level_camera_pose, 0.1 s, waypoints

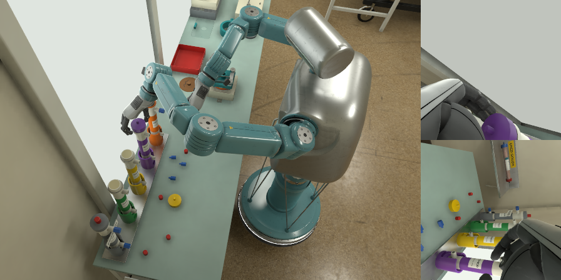R -73 995 793, -61 79 9, -16 -1 -99, 14, tips 18 27 107, 17 67 107, 6 44 74. L -235 968 704, 0 100 0, 76 0 65, 56, tips 15 -11 124, 21 -82 125, 4 -82 125. Base. Camera 1254, 2 83 55, 100 -3 0
R482749448439579509484499401014t500500500i500500500m500500500 L441742426500600500576500565056t500500500i500500500m500500500 B500500500

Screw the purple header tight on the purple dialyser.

Ri500499500 L442742426500600500560500580054t500497500i500502500m500502500
